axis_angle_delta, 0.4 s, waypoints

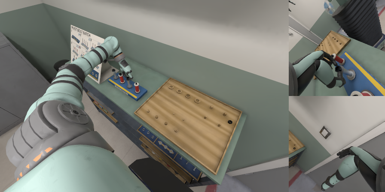R 405 -350 507, 0 0 -100, 100 0 0, 81, tips 13 -10 103, 18 89 104, 3 90 105. L 429 497 94, 0 0 -100, 4 100 0, 13, tips 15 -21 90, 15 -56 92, 6 -37 53. Base. Head 40 47. Camera 99 52 581, 45 44 -77, 64 -76 -6

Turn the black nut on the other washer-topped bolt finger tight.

right position: 0.0 0.0 0.0
left position: 0.0 0.0 0.0; rotation: 0.00 0.01 1.00 36.5; gripper: 1.3; thumb: -0.1 0.0 0.0; index: 0.0 -0.1 0.0; middle: 0.0 0.0 0.8
base: 0.0 0.0 0.0
